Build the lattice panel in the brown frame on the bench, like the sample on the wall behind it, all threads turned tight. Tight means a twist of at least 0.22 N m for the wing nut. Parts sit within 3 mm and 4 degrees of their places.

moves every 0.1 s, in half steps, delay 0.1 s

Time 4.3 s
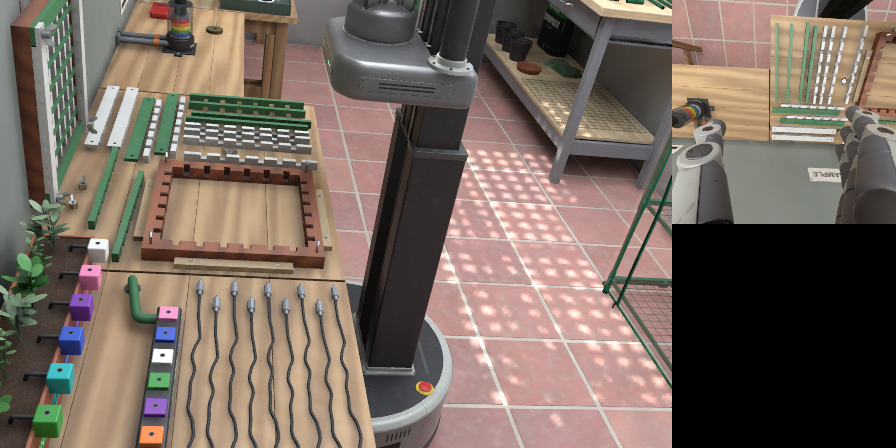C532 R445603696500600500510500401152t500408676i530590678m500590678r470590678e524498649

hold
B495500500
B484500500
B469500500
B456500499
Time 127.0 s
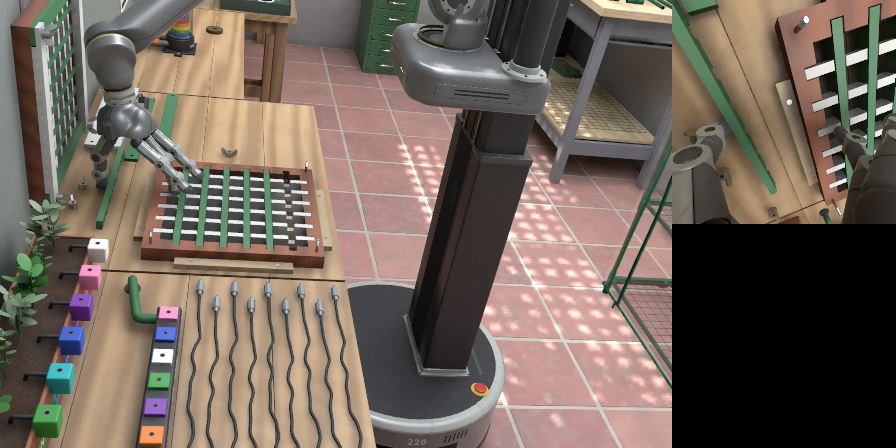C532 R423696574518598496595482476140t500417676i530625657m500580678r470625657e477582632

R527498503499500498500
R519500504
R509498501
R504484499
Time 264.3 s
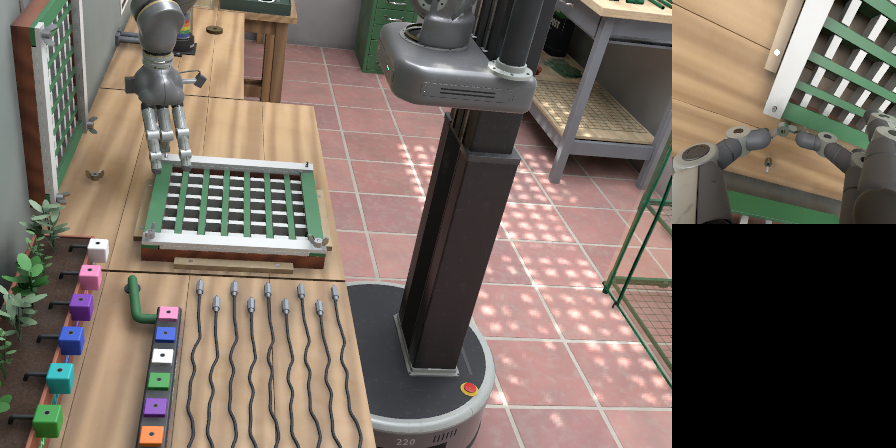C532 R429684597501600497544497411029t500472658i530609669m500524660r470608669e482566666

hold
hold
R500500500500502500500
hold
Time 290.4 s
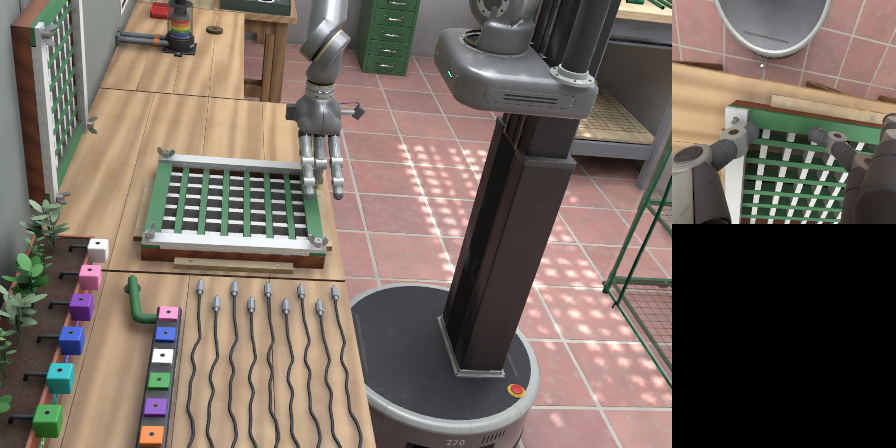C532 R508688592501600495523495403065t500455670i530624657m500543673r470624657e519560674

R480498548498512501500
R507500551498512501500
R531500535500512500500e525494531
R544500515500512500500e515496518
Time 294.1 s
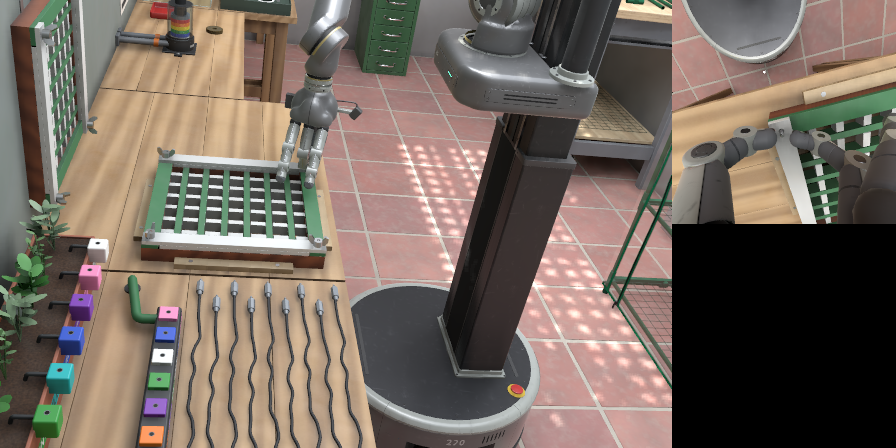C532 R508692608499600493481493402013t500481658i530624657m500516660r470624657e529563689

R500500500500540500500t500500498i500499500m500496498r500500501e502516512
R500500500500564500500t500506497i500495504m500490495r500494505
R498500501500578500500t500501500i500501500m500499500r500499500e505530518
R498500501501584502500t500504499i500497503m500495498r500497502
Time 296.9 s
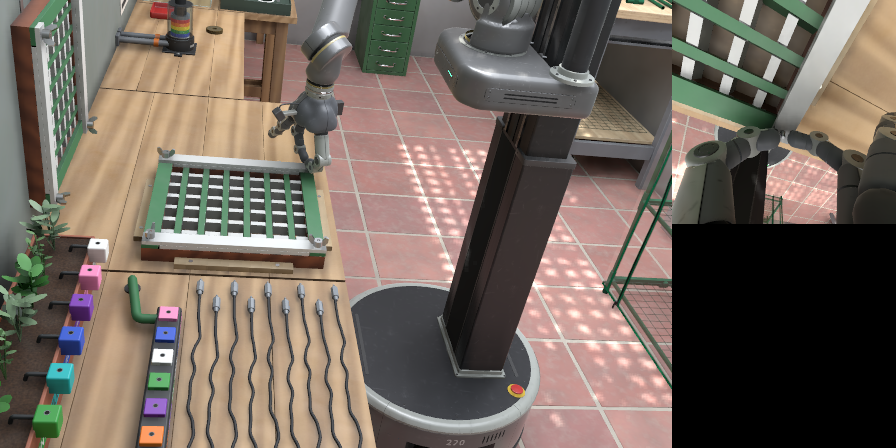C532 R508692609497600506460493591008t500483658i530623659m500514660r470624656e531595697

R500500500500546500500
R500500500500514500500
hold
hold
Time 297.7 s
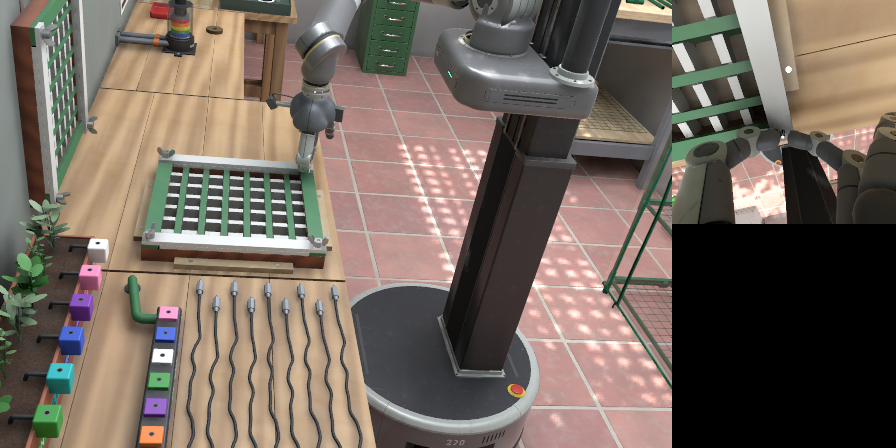C532 R508692609502600507522493597008t500483658i530623659m500514660r470624656e533605698

R502500499500538500500
hold
hold
R500500500500514500500
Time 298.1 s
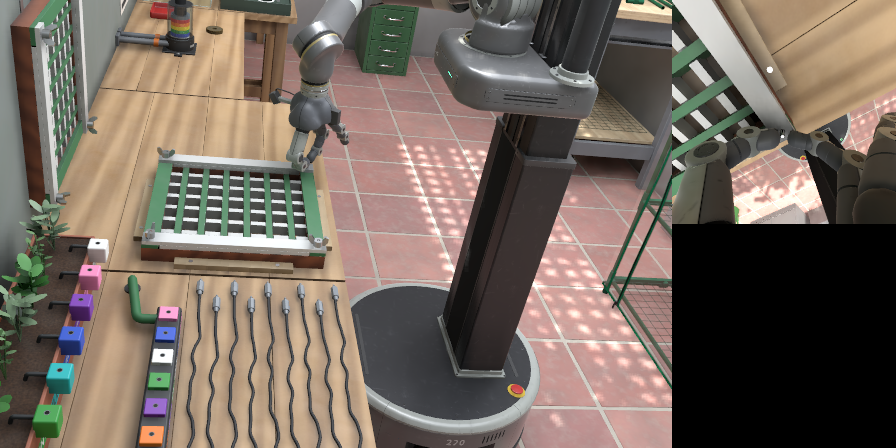C532 R508692609503600506545493589008t500483658i530623659m500514660r470624656e535611699

R499500498500526500500
R500500500500518500500
hold
hold
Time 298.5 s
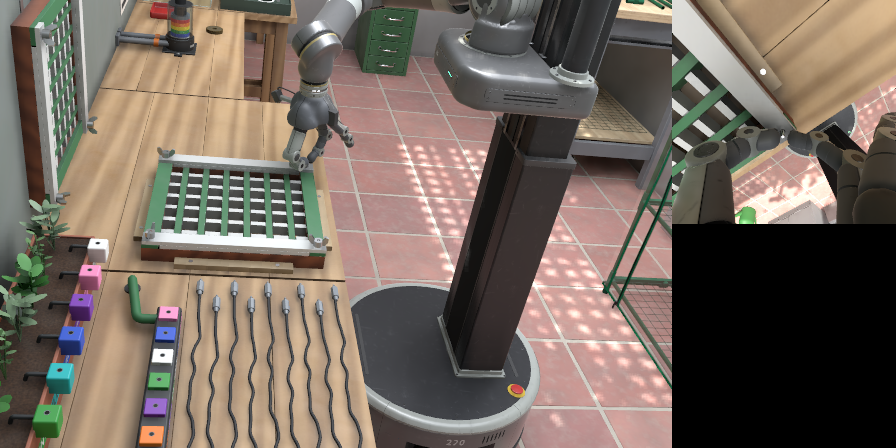C532 R508692609504600506556493583008t500483658i530623659m500514660r470624656e536613699

hold
R500500500500488500500t500494500m500506500e497496497
R500500500500478500500
R500496500500476500500
R500488500500480500500
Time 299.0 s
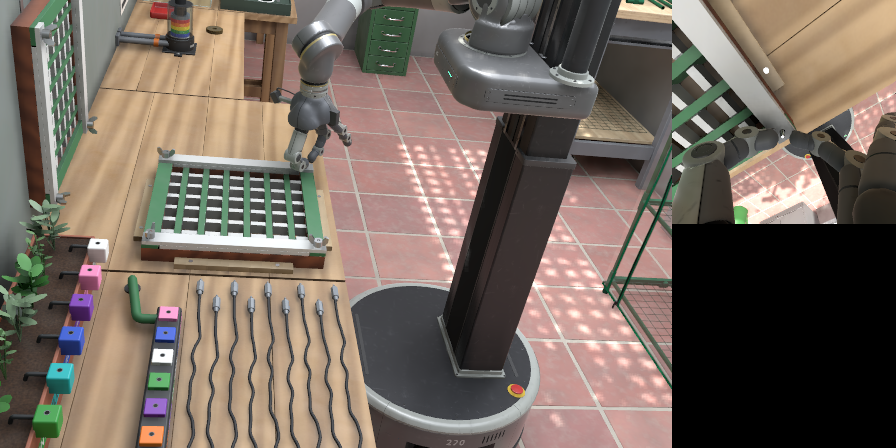C532 R508692609504600506549493587015t500480658i530623659m500518660r470624656e536612699

R500476500500488500500
R500466500500492500500
R500470500500488500500e498484501
R500480500500478500500
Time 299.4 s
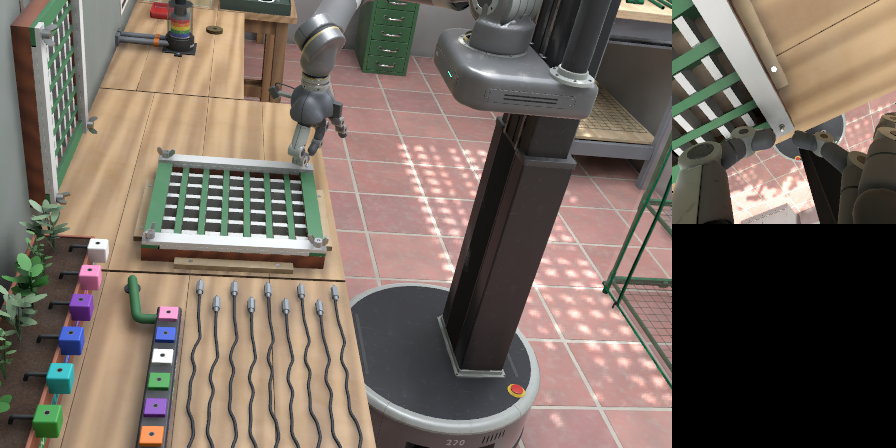C532 R508687609503600506538493592020t500477658i530623659m500520660r470624656e534606699

R500490500500460500500
R499496498500442500500
R501500497500432500500
R500500500500428500500e495466498
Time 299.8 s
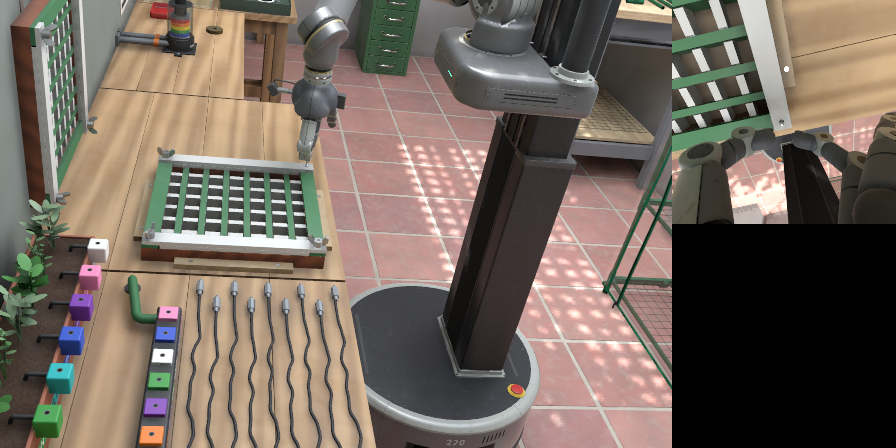C532 R508684609501600507509493599020t500477658i530623659m500520660r470624656e533600699

R500500500500428500500
R500500500500428500500
R500500500500428500500
R502498499499428498500e503470503
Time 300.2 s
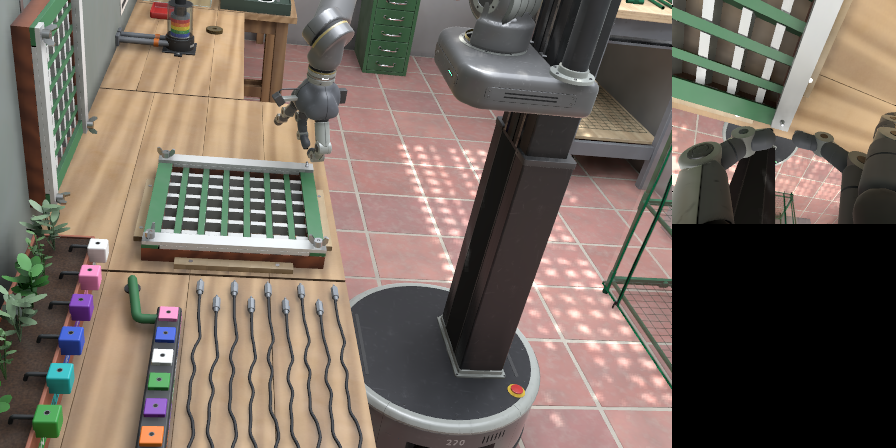C532 R508684609497600507454493589020t500477658i530623659m500520660r470624656e531591698

R500498500499428498500
R498498501500428500500
R500500500500428500500
R502502499500428500500e502470499
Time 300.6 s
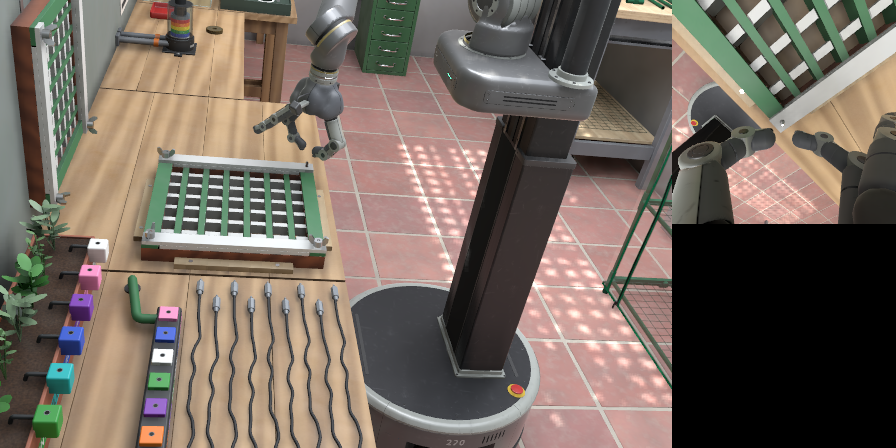C532 R508684609494600504414493550020t500477658i530623659m500520660r470624656e532583698

R500500500498428501500
R500500500499428498500e504470500
R500498500500428500500
R498498501500428500500e506470498
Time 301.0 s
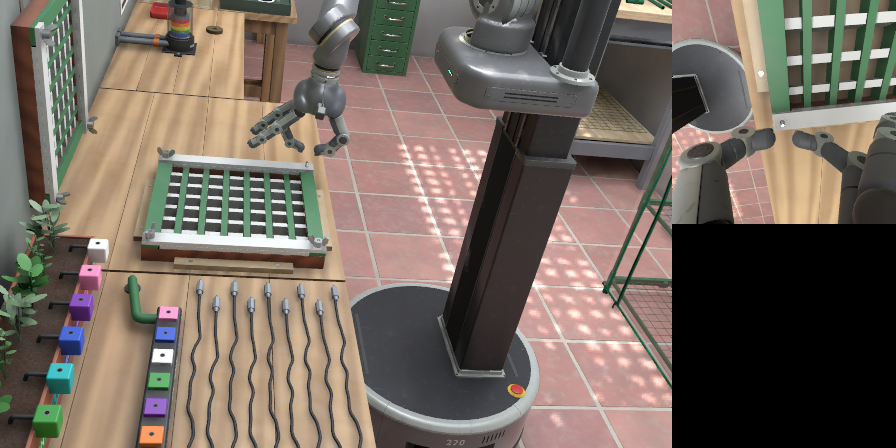C532 R508684609493600500400493495020t500477658i530623659m500520660r470624656e532576697

R500500500500428500500
R498500501500430500500
R500500500499432498500e502476495
R500500500499436498500
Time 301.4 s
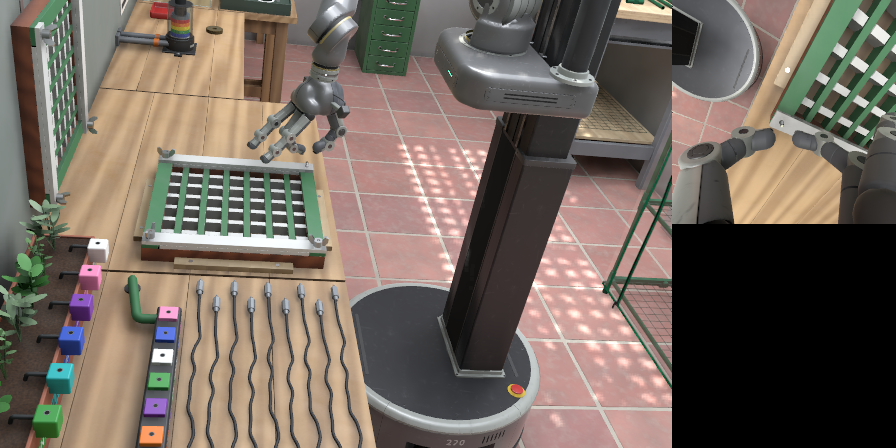C532 R508684609494600497418493443020t500477658i530623659m500520660r470624656e533568696

R498498501500454500500
R497498499500472500500
R499500498500486500500
hold
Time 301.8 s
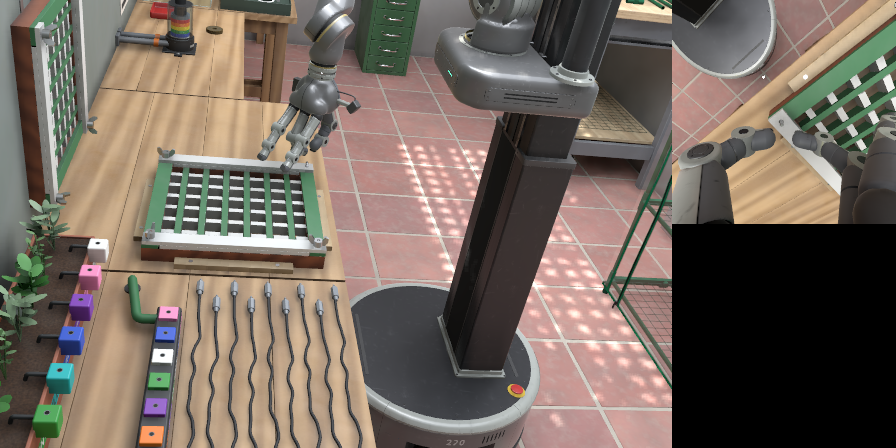C532 R508684609496600495444493417020t500477658i530623659m500520660r470624656e533564694

hold
R500502500t500501500i500502498
R500504500i500503497m500499500e502510506
R500506500
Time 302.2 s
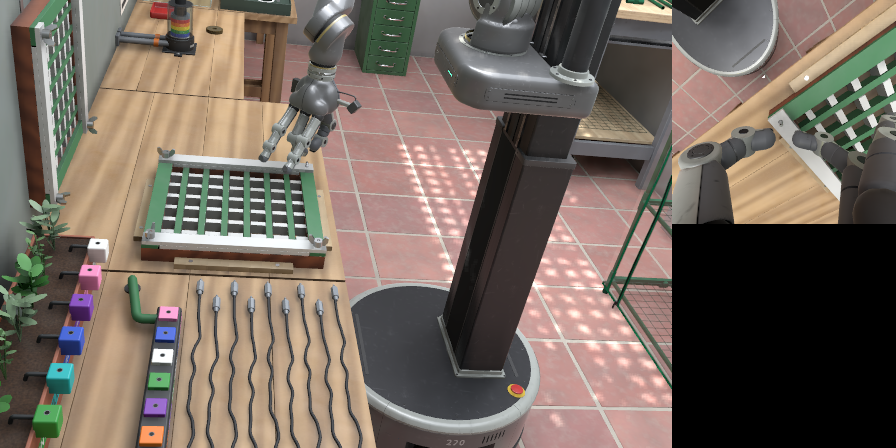C532 R508685609496600495446493416020t500478658i530622659m500520660r470624656e533564694

R500508500
R500510500
R500512500
R500514500
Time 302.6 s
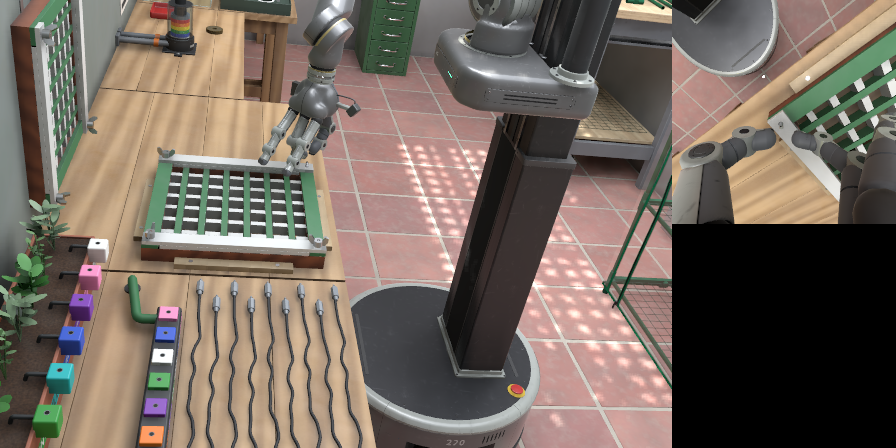C532 R508687609496600495446493416018t500478658i530622659m500520660r470624656e532566694

R500514500
R500514500
R500516500t500504500i500502498m500496500
R502514499t500505500
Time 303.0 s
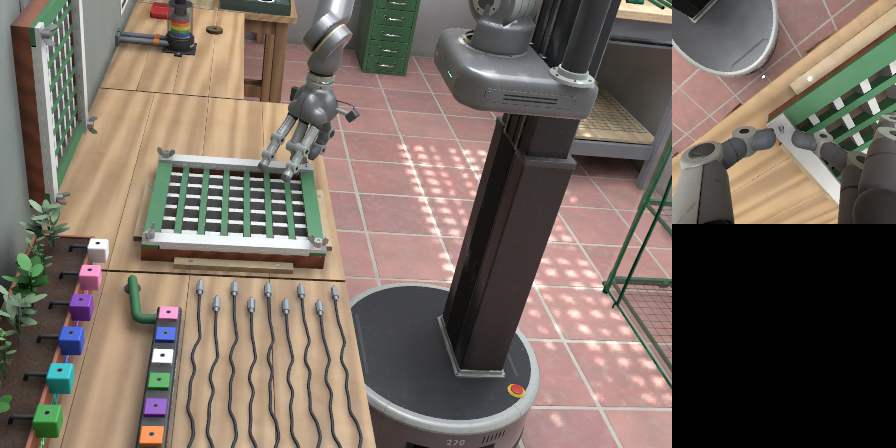C532 R508690609496600495446493416018t500478658i530622659m500519660r470624656e531568694

R502510499500502500500m500496500
R500506500500508500500t500502498i500502498m500496498r500499501
R500502500500516500500t500501500i500503497m500499500r500500501
R500500500500530500500t500502499i500502498m500495498r500499501e504518509
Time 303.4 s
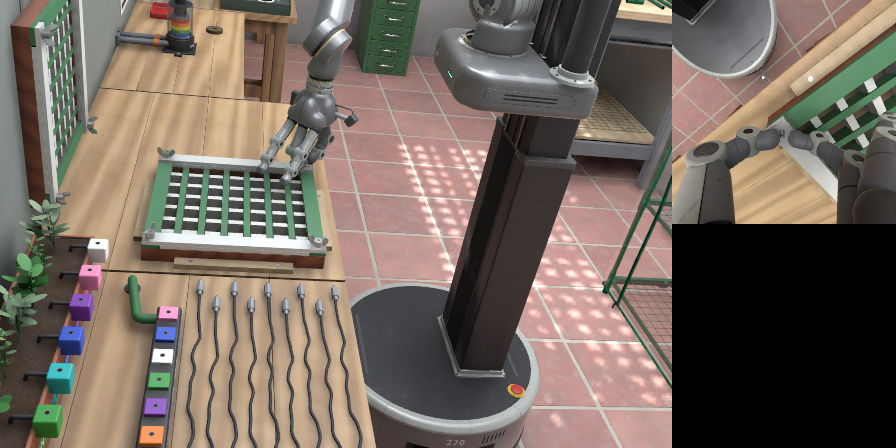C532 R508692609496600495442493419009t500483657i530621660m500514659r470624657e530570694

R500500500500544500500t500500501i500504496m500500501r500500501
R498500501500546500500t500503499i500502498m500495498r500497502
R500500500500542500500t500500501i500505496m500502502r500503497
R500500500500526500500m500502501r500502498
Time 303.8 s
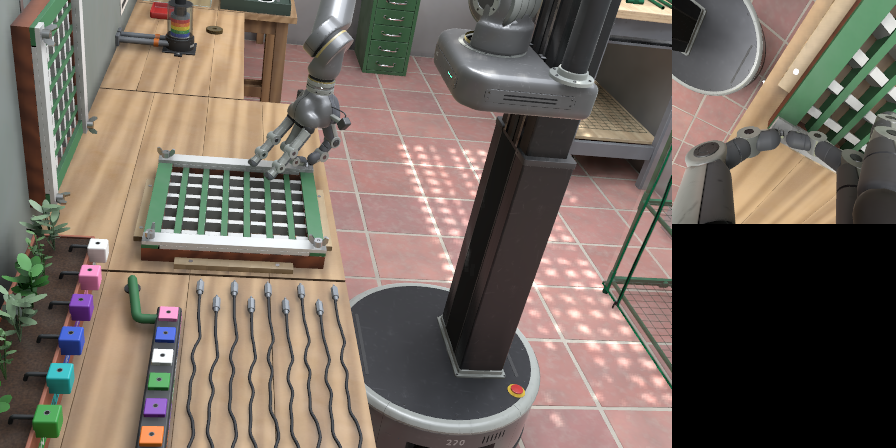C532 R508692609495600496420493441005t500484657i530620661m500512658r470622659e531574695

hold
hold
R500500500500542500500e504526511
R501500502500584500500
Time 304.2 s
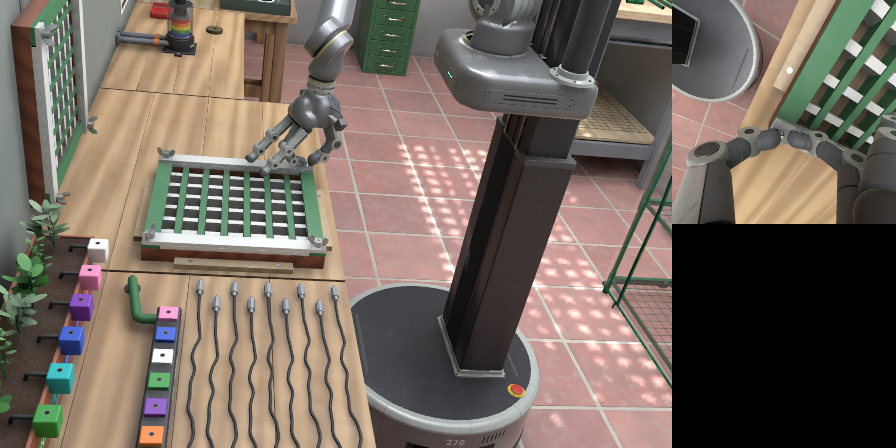C532 R507692609494600497413494451007t500484658i530623659m500514660r470625657e531575696

R501500502501590502500
R500500500501578502500e500538506
R499500498500546500500
hold
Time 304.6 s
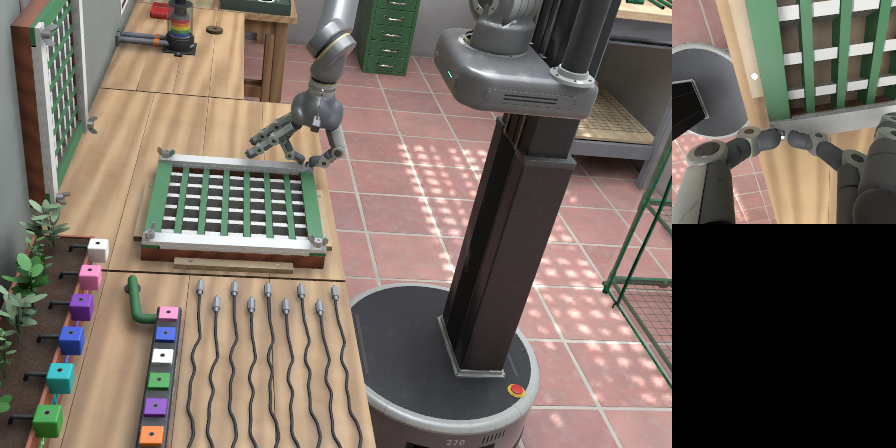C532 R508692609493600501401493512008t500484658i530623659m500514660r470625657e532585698

hold
hold
R501500502500542500500
R501500502500584500500e501544504
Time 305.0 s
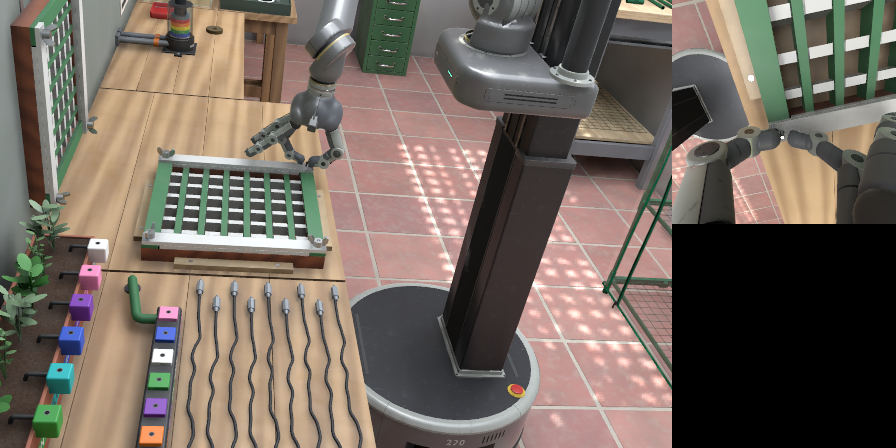C532 R507692609493600501402493519008t500484658i530623659m500514660r470625657e531586698

R502500499500590500500
R500500500500578500500
R500500500500546500500
hold
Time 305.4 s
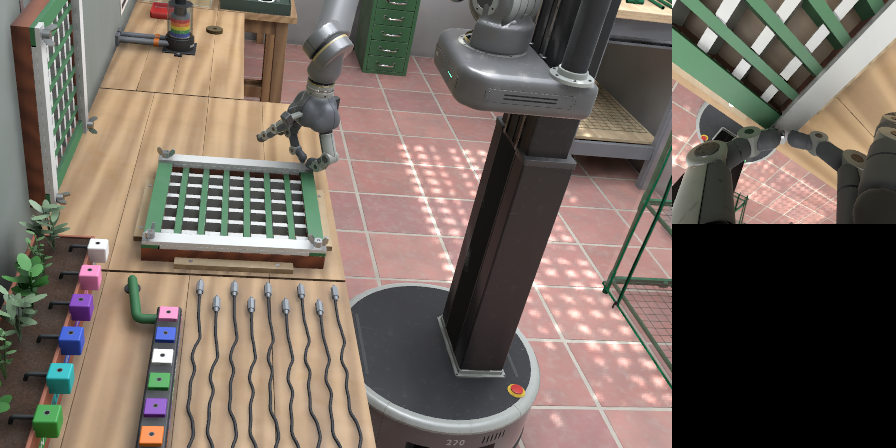C532 R508692609496600505432494573008t500484658i530623659m500514660r470625657e532595699

R500500500
hold
R500500500500506500500e502512499
R500500500500542500500e504532500
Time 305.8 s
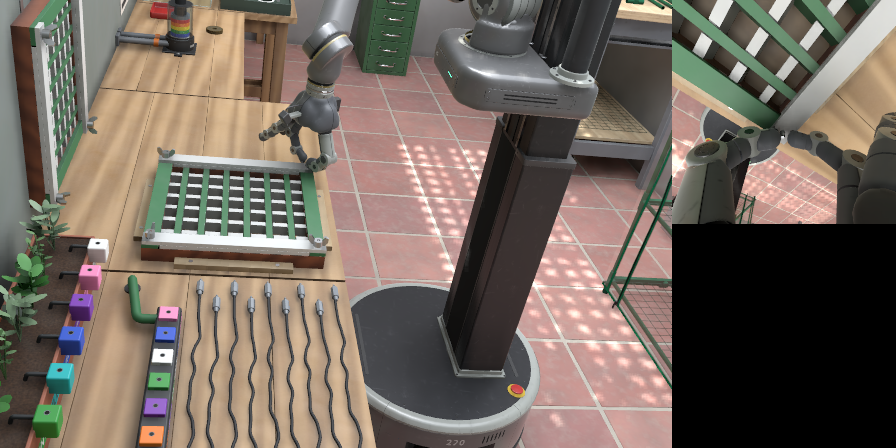C532 R508692609496600505434493574008t500484658i530623659m500514660r470625657e532595699

R501500502500580500500
R503500501500588500500
R502500499502578499500e505544496
R502502499502546499500
